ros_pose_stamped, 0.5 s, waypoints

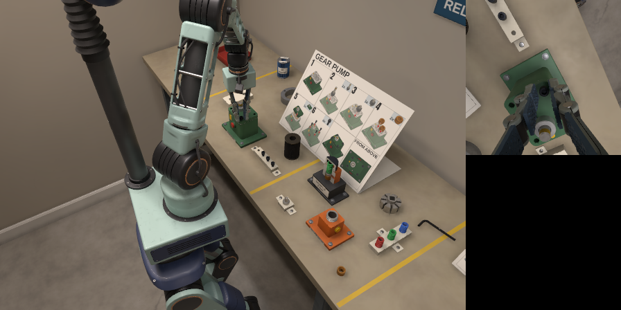R 307 310 981, 0 0 -100, -99 10 0, 19. Base. Camera -48 -648 1805, 22 67 -71, 93 -37 -6
pose: {position: {x: 0.3066, y: 0.3097, z: 0.9809}, orientation: {x: -0.670, y: 0.743, z: 0.001, w: 0.002}}
gripper: {position: 0.0185}
base: {forward: 0.0000, left: 0.0000, turn_left: 0.000}

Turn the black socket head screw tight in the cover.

pose: {position: {x: 0.3066, y: 0.3099, z: 0.9812}, orientation: {x: -0.969, y: 0.248, z: 0.001, w: 0.001}}
base: {forward: -0.0002, left: 0.0001, turn_left: 0.000}
